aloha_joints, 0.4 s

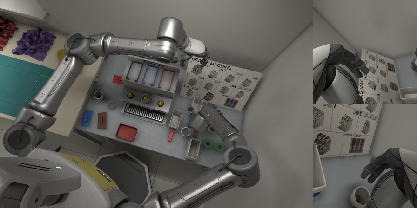R joints 88 52 -117 90 -127 53 -67, 661 -299 145, 0 1 -100, 85 -53 -1, 62, tips 12 11 134, 26 90 135, 6 90 135, -11 43 71. L joints 93 30 -60 83 80 -70 24, 715 -95 519, 0 0 -100, -65 76 0, 67, tips 12 -9 134, 26 -92 136, 7 -93 135, -11 -44 71. Torso joints 782. Base. Camera 258 -215 1271, 27 19 -94, 56 -83 0
[1.623, 0.515, -1.039, 1.450, 1.389, -1.230, 0.425, 0.65, 0.012, -0.009, 0.134, 0.026, -0.092, 0.136, 0.007, -0.093, 0.135, -0.011, -0.044, 0.071, 1.539, 0.908, -2.041, 1.573, -2.221, 0.921, -1.171, 0.60, 0.012, 0.011, 0.134, 0.026, 0.090, 0.135, 0.006, 0.090, 0.135, -0.011, 0.043, 0.071, 0.782, 0.000, 0.000, 0.000]

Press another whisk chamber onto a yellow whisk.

[1.624, 0.515, -1.039, 1.449, 1.391, -1.231, 0.424, 0.64, 0.012, -0.009, 0.134, 0.026, -0.092, 0.136, 0.007, -0.092, 0.135, -0.011, -0.044, 0.071, 1.460, 1.000, -2.076, 1.391, -2.198, 0.690, -1.378, 0.60, 0.012, 0.012, 0.134, 0.026, 0.090, 0.135, 0.006, 0.090, 0.135, -0.011, 0.043, 0.072, 0.781, 0.000, 0.000, 0.000]
